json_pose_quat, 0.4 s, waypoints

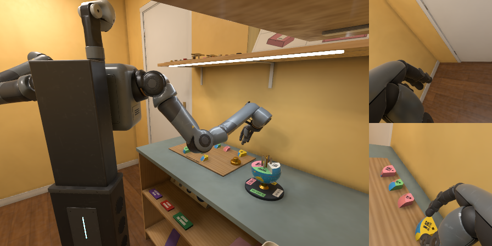R 341 -651 124, 12 26 -96, 98 -16 7, 67, tips 17 34 122, 27 81 124, 6 153 101, -16 85 121. L 416 444 397, 0 -1 -100, -100 -1 0, 96, tips 17 13 122, 29 -106 123, 6 -107 125, -18 -107 121. Base. Camera -666 -384 495, 97 7 -25, 6 -100 -1
{"right": {"position": [0.341, -0.651, 0.124], "rotation": [0.062, -0.752, -0.644, -0.130], "gripper": 0.067, "thumb": [0.017, 0.034, 0.122], "index": [0.027, 0.081, 0.124], "middle": [0.006, 0.153, 0.101], "ring": [-0.016, 0.085, 0.121]}, "left": {"position": [0.416, 0.444, 0.397], "rotation": [0.005, 0.710, -0.704, 0.003], "gripper": 0.096, "thumb": [0.017, 0.013, 0.122], "index": [0.029, -0.106, 0.123], "middle": [0.006, -0.107, 0.125], "ring": [-0.018, -0.107, 0.121]}, "base": [0.000, 0.000, 0.000]}

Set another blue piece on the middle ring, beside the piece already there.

{"right": {"position": [0.372, -0.677, 0.078], "rotation": [0.053, -0.584, -0.806, -0.086], "thumb": [0.018, 0.033, 0.121]}}
